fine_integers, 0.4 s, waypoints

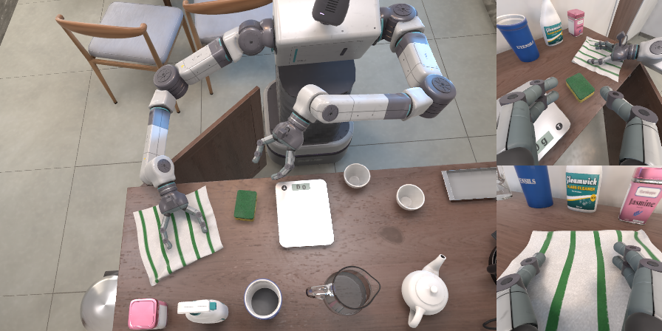R 820 -510 836, 88 32 -35, 37 -92 9, 102, tips 0 -60 145, 12 59 147, -12 59 147. L 664 -237 984, 59 -62 -52, -73 -69 0, 63, tips 0 40 146, 12 -39 146, -12 -39 147. Camera 1113 -227 1971, -42 -6 -91, 4 100 -8
81998,-51000,83644,-24064,-5396,-17021,10236,0,-6042,14509,1152,5885,14712,-1152,5923,14665,66364,-23673,98421,22496,-9677,12575,6262,0,4042,14558,1151,-3938,14633,-1152,-3924,14674

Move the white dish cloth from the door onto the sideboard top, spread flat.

78576,-51507,83045,-24055,-5386,-17021,10333,0,-6090,14483,1151,5923,14706,-1151,5923,14668,66331,-23686,98438,22499,-9677,12579,6326,0,4074,14561,1151,-3976,14635,-1151,-3962,14677
